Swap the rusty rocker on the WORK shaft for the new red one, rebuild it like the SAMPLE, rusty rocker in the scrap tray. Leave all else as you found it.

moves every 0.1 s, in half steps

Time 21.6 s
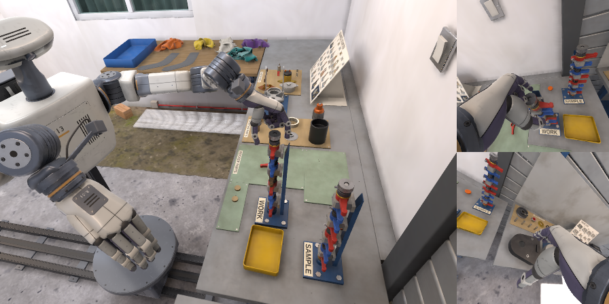C542 R444606315500600500588500452096t515488623i521606624m504606625r487607622l472604602e347579297 L519616393507596472402502482047t515496624i515410626m506457574r490460566l478460559e467609473

L494498500535506508500
L492496498537506508500
L490496499533504507500
L479498507521502506500
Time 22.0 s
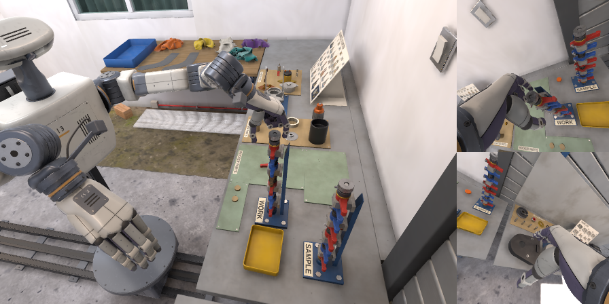C542 R444606315500600500588500452096t515488623i521606624m504606625r487607622l472604602e347579297 L517616394501600496401500486047t515496624i515411626m506457574r490460566l478460559e466603463

L470500517
L467500520e503498528
L468498512e500490521
L466498497i500509501e499482510
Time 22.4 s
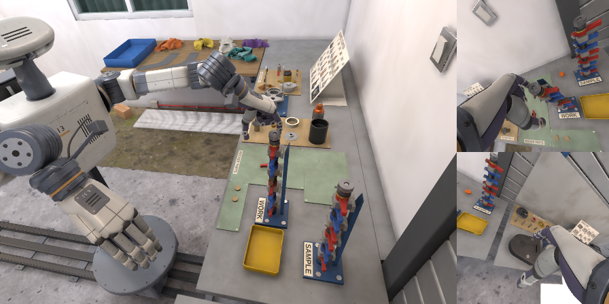C542 R444606315500600500588500452096t515488623i521606624m504606625r487607622l472604602e347579297 L512616397500600500401500486050t515496624i515404625m506457574r490460566l478460559e467602467

L468498481i500510501e498476501
L476498468500502500500i502512501e496472491
L486498461i504512501e495480480
L500500454i505509501
